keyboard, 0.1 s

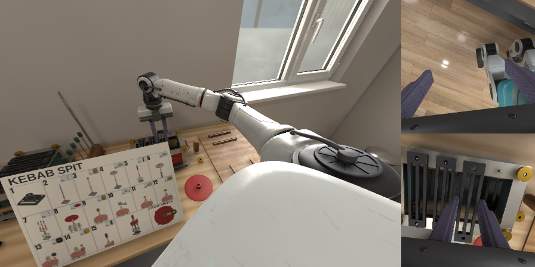R -184 407 489, 0 100 0, 94 0 34, 33. L -312 195 -197, 0 100 0, 61 0 79, 128. Base. Head -52 38. Camera 560, 0 61 79, 100 0 0

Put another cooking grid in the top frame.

R> a1 f1 x33
